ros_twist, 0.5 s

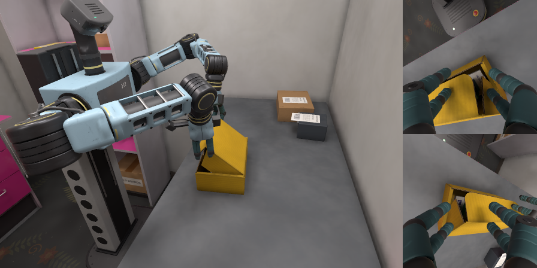R 448 -114 958, -12 41 -90, -32 84 43, 58, tips 19 -37 131, 19 37 131, -19 36 131, -19 -36 131. L 423 89 920, -11 -20 -97, 48 85 -23, 57, tips 19 36 131, 19 -36 131, -19 -39 131, -19 36 131. Base. Camera 621 -690 1342, -25 83 -50, 97 25 -7

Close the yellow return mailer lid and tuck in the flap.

right_twist: {linear: {x: 0.148, y: 0.027, z: -0.085}, angular: {x: 0.35, y: 0.10, z: -0.45}}
right_gripper: {position: 0.058}
right_thumb: {thumb_x: 0.000, thumb_y: 0.000, thumb_z: 0.000}
right_index: {index_x: 0.000, index_y: 0.000, index_z: 0.000}
right_middle: {middle_x: 0.000, middle_y: 0.000, middle_z: 0.000}
right_ring: {ring_x: 0.000, ring_y: 0.000, ring_z: 0.000}
left_twist: {linear: {x: 0.002, y: 0.001, z: 0.000}, angular: {x: 0.02, y: 0.00, z: -0.01}}
left_gripper: {position: 0.057}
left_thumb: {thumb_x: 0.000, thumb_y: 0.000, thumb_z: 0.000}
left_index: {index_x: 0.000, index_y: 0.000, index_z: 0.000}
left_middle: {middle_x: 0.000, middle_y: 0.003, middle_z: 0.000}
left_ring: {ring_x: 0.000, ring_y: 0.002, ring_z: 0.000}
cmd_vel: {linear: {x: 0.000, y: 0.000}, angular: {z: 0.000}}
